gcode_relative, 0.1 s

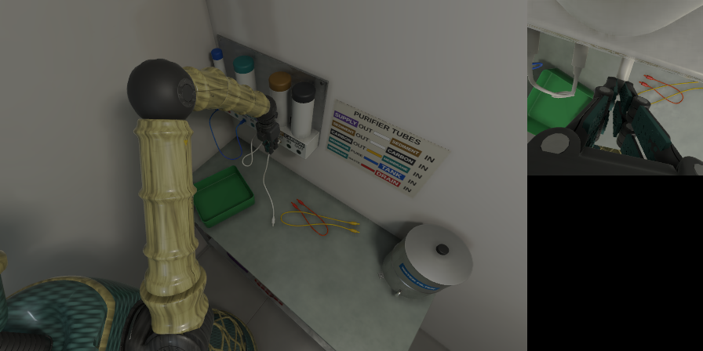R 743 -466 332, 6 -7 -100, -70 -72 1, 7. Base. Camera 18 -454 1174, 57 3 -82, -5 -100 -7

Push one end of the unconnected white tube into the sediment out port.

G91 G1 X0.6 Y-1.4 Z-0.1 A0.0 B0.0 C0.0 S30.1
